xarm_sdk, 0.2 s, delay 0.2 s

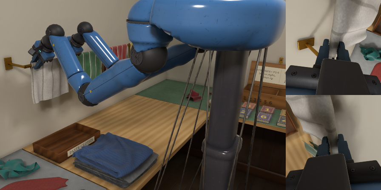R 763 -61 474, 70 0 -71, 71 0 70, 22. L 764 119 473, 71 0 -71, -71 0 -71, 21. Base. Camera -336 912 769, 50 -80 -33, -84 -54 2
right.set_servo_cartesian([763.1, -61.0, 473.6, 135.2, 0.1, 89.9])
right.set_gripper_position(200)
left.set_servo_cartesian([763.8, 119.2, 472.8, -135.1, -0.1, -90.1])
left.set_gripper_position(194)
base.move(0.0, 0.0, 0.0)

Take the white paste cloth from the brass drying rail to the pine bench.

right.set_servo_cartesian([763.1, -61.0, 473.7, 135.2, 0.1, 89.9])
right.set_gripper_position(151)
left.set_servo_cartesian([763.2, 119.0, 473.1, -135.0, -0.1, -90.2])
left.set_gripper_position(158)
base.move(-0.1, 0.0, 0.0)
